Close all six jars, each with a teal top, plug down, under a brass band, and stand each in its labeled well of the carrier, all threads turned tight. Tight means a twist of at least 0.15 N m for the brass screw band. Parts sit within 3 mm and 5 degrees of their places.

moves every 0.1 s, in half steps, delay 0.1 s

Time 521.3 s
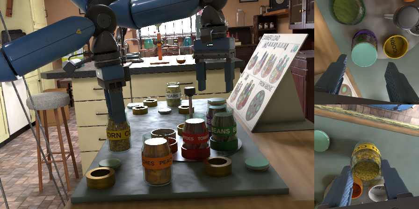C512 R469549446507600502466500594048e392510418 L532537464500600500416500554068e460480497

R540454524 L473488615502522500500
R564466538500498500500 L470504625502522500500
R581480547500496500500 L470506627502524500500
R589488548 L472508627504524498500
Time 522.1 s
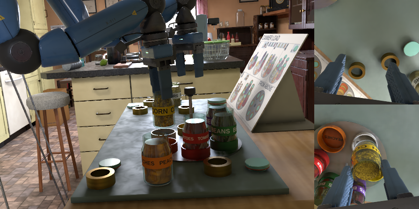C512 R500541462507600503462500593048e422505430 L519535516503600502439500579069e442499521

R570496540 L470506625502522498500
R551498529 L470506625504522498500
R530498517 L472504623504522498500
R513498505 L471504617502522498500
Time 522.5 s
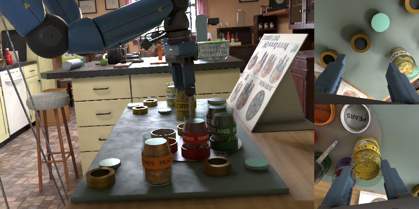C512 R513541470507600503461500592048e436498437 L513537543506600502454501589069e435503530

L474502605502520498500
R498496498 L479502576502514500500
L486502547502508500500
L494500523502504500500
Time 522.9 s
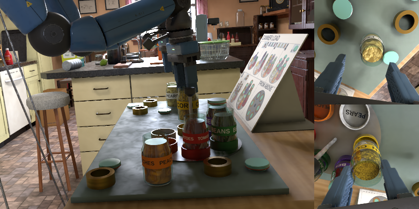C512 R514540470508600503461500592048e438497437 L508537563507600502466501594069e432503537

L499500506
hold
hold
hold
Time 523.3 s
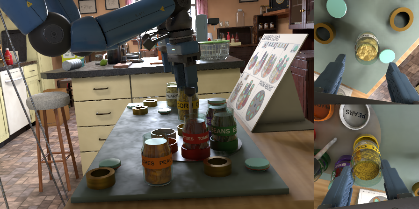C512 R514540470508600503461500592048e438497437 L508537565507600502467500594069e432503538

hold
R500508500500498502500 L500512502
R500522500 L502526502
R500530500 L502542502
R500534500 L502550500
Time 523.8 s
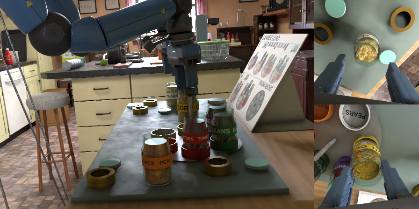C512 R514543470507600503460500592048e438497437 L508540565507600502467500594069e431503538

R498530500 L500544500
R498522500 L500530502
R498510500 L500516502
L500508500
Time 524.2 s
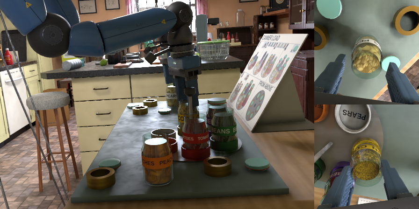C512 R514550470507600503460500592048e437498437 L509550565507600502467500594069e430504538

R498502500
hold
hold
R500498500500500500500
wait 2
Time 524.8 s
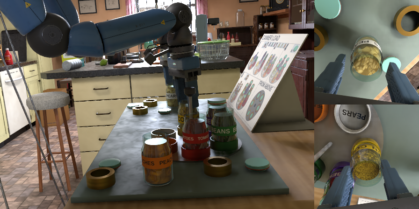C512 R514550471507600503460500592048e437498437 L509551565507600502467500594069e430504538

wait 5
R498500500500500500517 L500500500500500500471
hold
hold
hold
